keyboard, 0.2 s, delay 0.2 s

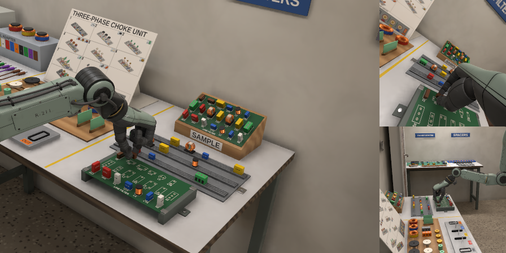R -86 564 948, 5 100 5, 67 -8 74, 0, tips 19 45 149, 22 68 150, 8 54 76, -13 51 68. Base. Camera 628, 5 45 89, 99 -12 0

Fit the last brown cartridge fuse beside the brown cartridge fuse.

-
